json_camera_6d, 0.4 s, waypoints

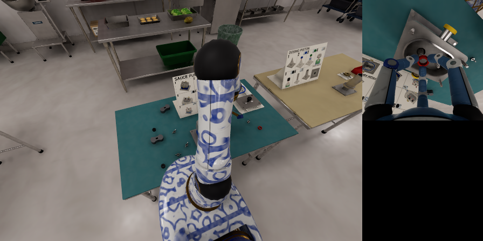R 221 2 778, 0 58 82, -94 28 -20, 22, tips 0 -18 146, 17 10 146, -16 9 146. Base. Head -20 54. Camera 808, 0 -58 -81
{"arm": {"position": [0.221, 0.002, 0.778], "rotation": [0.348, 0.764, -0.544, -0.938, 0.285, -0.200], "gripper": 0.022, "thumb": [0.000, -0.018, 0.146], "index": [0.017, 0.010, 0.146], "middle": [-0.016, 0.009, 0.146]}, "base": [0.000, 0.000, 0.000], "head": [-0.351, 0.951]}

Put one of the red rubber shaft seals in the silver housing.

{"arm": {"position": [0.222, 0.001, 0.788], "rotation": [0.348, 0.759, -0.550, -0.937, 0.287, -0.197], "gripper": 0.007, "thumb": [0.000, -0.015, 0.145], "index": [0.014, 0.008, 0.145], "middle": [-0.012, 0.007, 0.144]}, "base": [0.000, 0.000, 0.000], "head": [-0.350, 0.951]}
